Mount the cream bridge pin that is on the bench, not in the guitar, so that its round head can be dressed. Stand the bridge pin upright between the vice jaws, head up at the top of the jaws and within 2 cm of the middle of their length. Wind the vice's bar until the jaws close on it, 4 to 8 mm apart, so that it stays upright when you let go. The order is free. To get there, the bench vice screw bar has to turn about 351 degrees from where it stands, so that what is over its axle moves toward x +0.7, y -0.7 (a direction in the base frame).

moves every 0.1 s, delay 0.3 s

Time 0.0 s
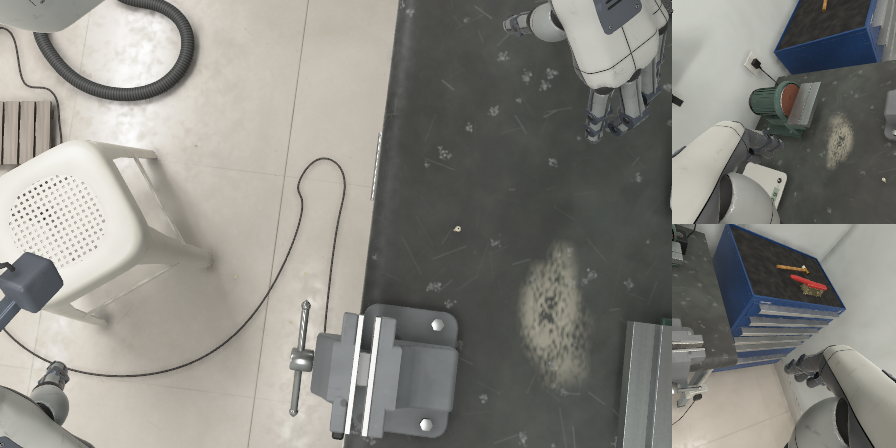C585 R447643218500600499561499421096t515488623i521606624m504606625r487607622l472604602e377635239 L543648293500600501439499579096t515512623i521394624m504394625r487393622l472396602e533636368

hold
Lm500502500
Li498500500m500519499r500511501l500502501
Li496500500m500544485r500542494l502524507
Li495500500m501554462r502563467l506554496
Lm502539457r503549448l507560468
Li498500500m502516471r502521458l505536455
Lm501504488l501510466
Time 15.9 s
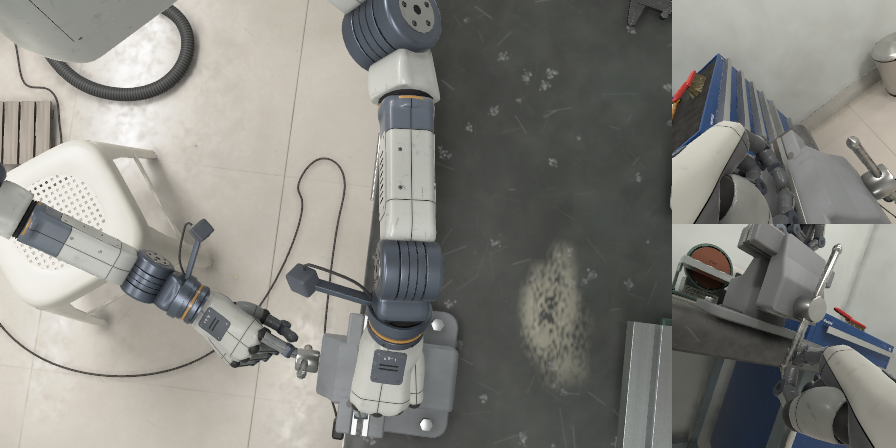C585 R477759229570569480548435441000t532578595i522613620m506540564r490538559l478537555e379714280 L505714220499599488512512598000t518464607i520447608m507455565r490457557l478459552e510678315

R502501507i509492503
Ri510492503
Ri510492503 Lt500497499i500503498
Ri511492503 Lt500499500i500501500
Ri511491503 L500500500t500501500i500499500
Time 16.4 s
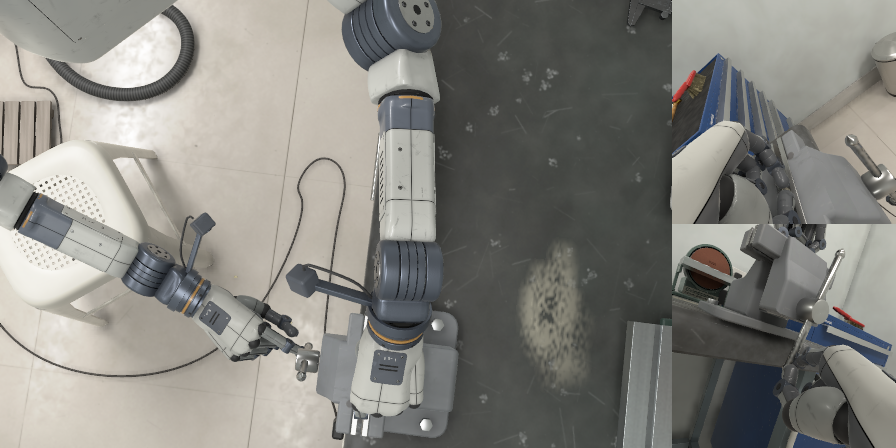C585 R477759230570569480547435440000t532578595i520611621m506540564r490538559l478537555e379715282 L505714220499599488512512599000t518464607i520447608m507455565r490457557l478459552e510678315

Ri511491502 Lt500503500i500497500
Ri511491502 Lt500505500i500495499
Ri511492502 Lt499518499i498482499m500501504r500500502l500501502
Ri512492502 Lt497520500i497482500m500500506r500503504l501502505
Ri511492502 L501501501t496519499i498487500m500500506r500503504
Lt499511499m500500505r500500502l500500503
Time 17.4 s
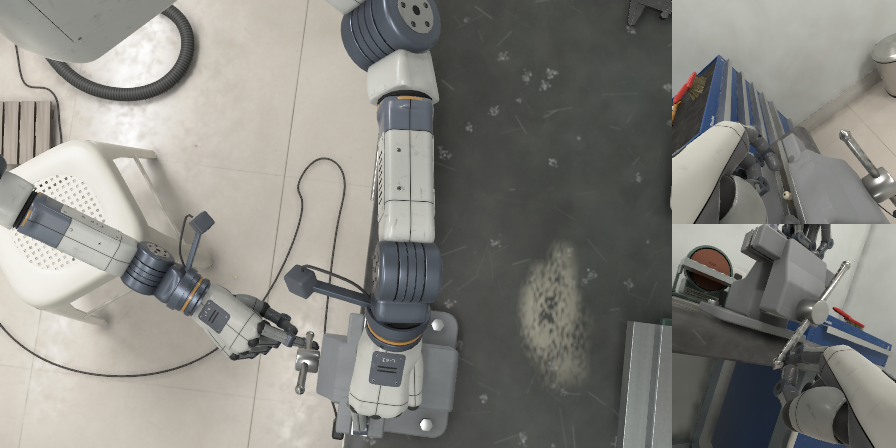C585 R477759231570568480547435440000t532578595i532605623m506540564r490538559l478537555e379715282 L505713220499599488513512598029t514485607i517426608m507456572r490460562l479461557e510677315

R501501498 L502502502m500500501r500500502
R498502491i505499500 L501499502500500500500t502503497
R493501490i503500499 L500490502t502503497
R486499492i499502499 L499479504t500506503i498493505
R476499497i495503499 L497468509t498506508i498490509e511488505
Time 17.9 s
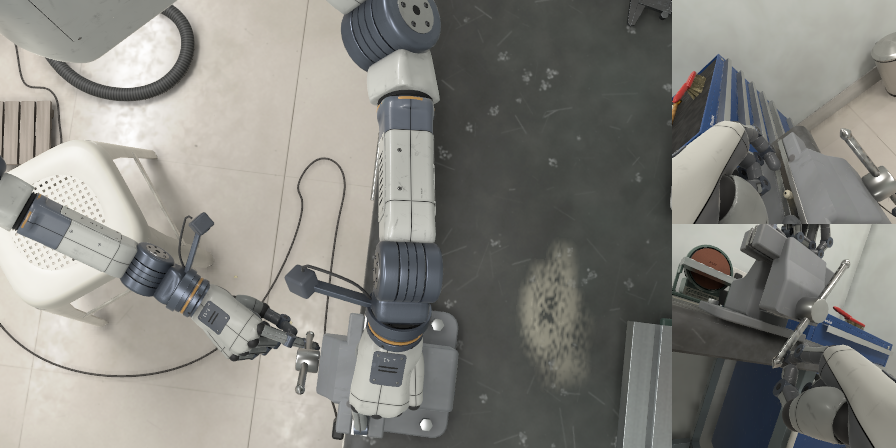C585 R477760230570569481547435440000t532578595i534607622m506540564r490538559l478537555e379714281 L505713220499599488513512598029t515485607i517425608m507456574r490460565l478461559e510677315

R468500501i494503500 L496464514e513487507
R463499503i494502500 L497467514i500497503e511488506
R463499504i496501500 L498474511
R468500503 L498482507
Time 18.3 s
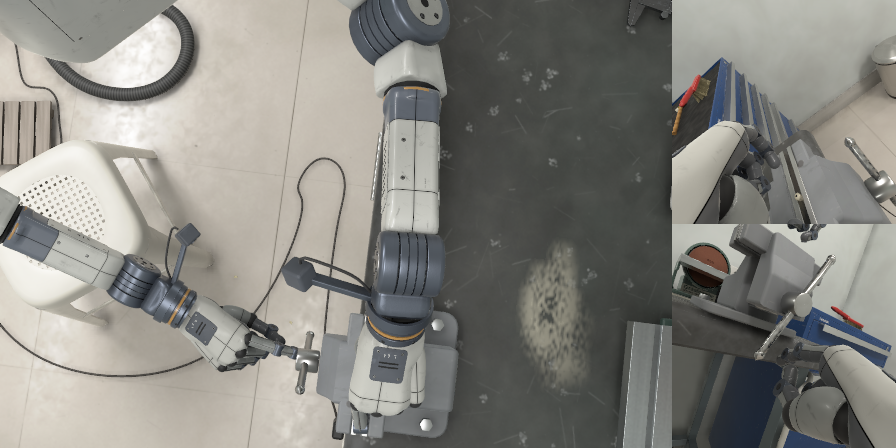C585 R471760227570569481549435442000t532578595i535608621m506540564r490538559l478537555e374711278 L504705222499599488513512598037t516489611i515419613m507456574r490460566l478461559e513675316

R476501502 L498489504
R488501501
R496501501
hold
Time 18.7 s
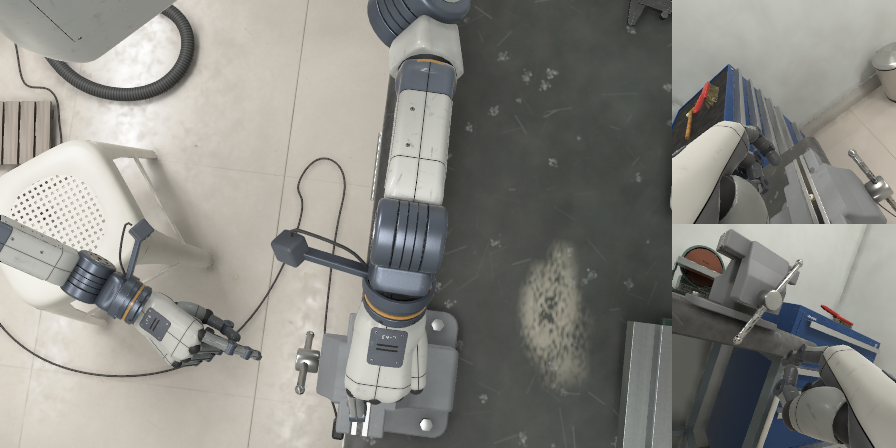C585 R455759228570569481549435442000t532578595i529610621m506540564r490538559l478537555e362706278 L503693227499599488512512598040t515491615i515416616m507456574r490460566l478461559e516671319

L500500500
hold
hold
hold
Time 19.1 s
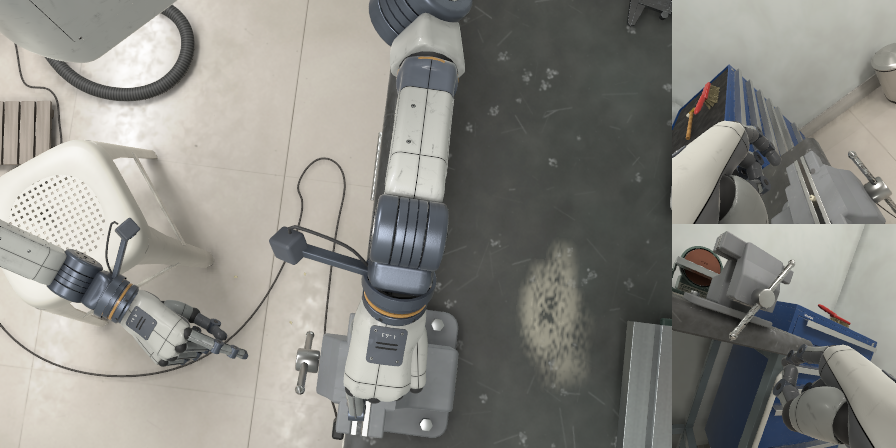C585 R452760229570569481549435442000t532578595i529610621m506540564r490538559l478537555e360705278 L503692227499599488512512598040t515491615i515416616m507456574r490460566l478461559e516670319

hold
hold
hold
hold
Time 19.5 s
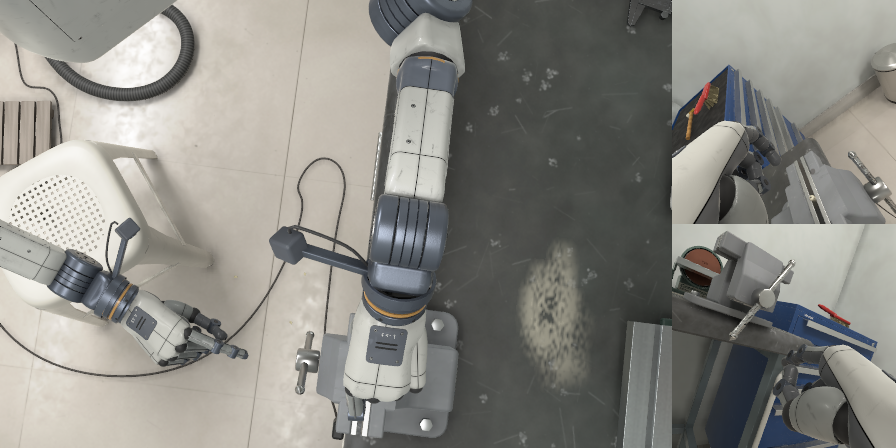C585 R452760229570569481549435442000t532578595i529610621m506540564r490538559l478537555e360705278 L503692227499599488513512598040t515491615i515416616m507456574r490460566l478461559e516670319

hold
hold
hold
hold
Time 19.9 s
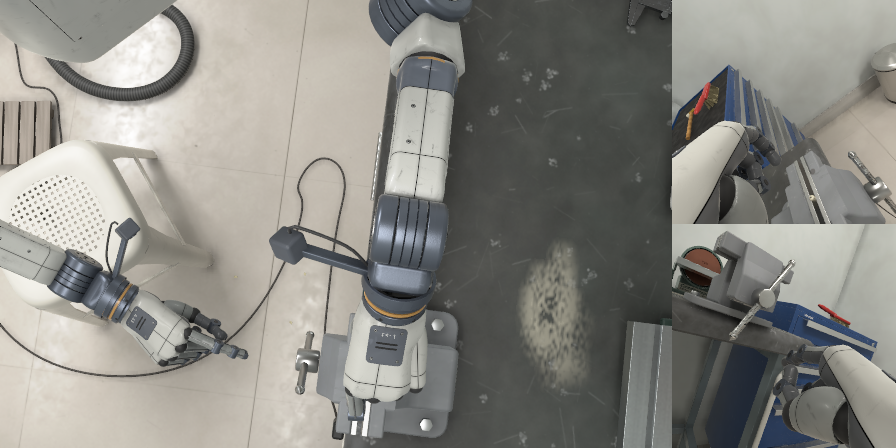C585 R452760229570569481549435442000t532578595i529610621m506540564r490538559l478537555e360705278 L503692227499599488513512598040t515491615i515416616m507456574r490460566l478461559e516670319

done
